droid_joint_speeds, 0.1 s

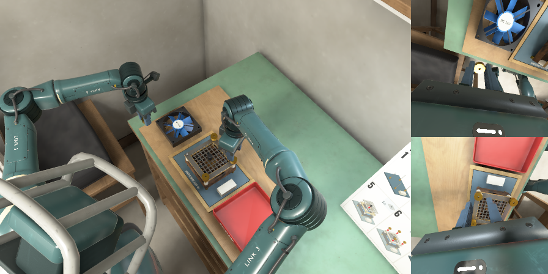R joints 116 13 -120 77 -59 75 144, 518 -57 960, 0 0 -100, -100 2 0, 33. L joints 98 50 -98 92 -84 88 24, 500 267 925, 0 -1 -100, -31 -95 0, 23. Torso joints 336. Base. Camera 39 -272 1854, 45 30 -84, 51 -86 -3

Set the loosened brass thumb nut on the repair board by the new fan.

[0.00, 0.00, 0.00, 0.00, 0.00, 0.00, 0.01, 0.70, -0.34, 0.03, -0.10, -0.04, -0.24, -0.34, -0.28, 0.84, 0.000, 0.000, 0.000, 0.00]
